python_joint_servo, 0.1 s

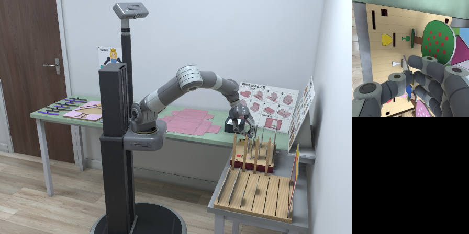R joints 44 52 81 116 -105 76 65, 624 98 127, 40 -10 -91, 89 -21 41, 0, tips 0 -6 173, 30 4 174, 0 14 178, -30 19 178. Torso joints 646. Base. Camera 380 -1638 858, -9 93 -35, 100 9 0
arm.servo_j([0.773, 0.903, 1.420, 2.018, -1.825, 1.323, 1.131])
arm.gripper.move(0.000)
arm.move_thumb(0.000, -0.006, 0.173)
arm.move_index(0.030, 0.004, 0.174)
arm.move_middle(0.000, 0.014, 0.178)
arm.move_ring(-0.030, 0.019, 0.178)
torso.move(0.646)
base.move(0.000, 0.000, 0.000)

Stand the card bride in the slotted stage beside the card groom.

arm.servo_j([0.765, 0.917, 1.413, 1.987, -1.803, 1.335, 1.090])
arm.move_thumb(0.000, 0.003, 0.169)
arm.move_middle(0.000, 0.001, 0.173)
